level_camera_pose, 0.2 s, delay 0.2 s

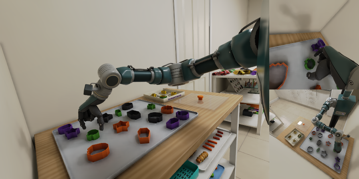R -198 233 470, 0 100 -1, -95 1 31, 45, tips 15 6 124, 15 88 125, 6 44 74, -10 40 66, -21 39 59. Base. Camera 1147, -3 21 98, 99 12 0
R450558368500600499405501531045t500500500i500500500m500500500r500500500l500500500 B500500500

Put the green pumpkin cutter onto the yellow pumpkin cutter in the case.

R450561368500600499405500531038t500505500i501495500m500500499
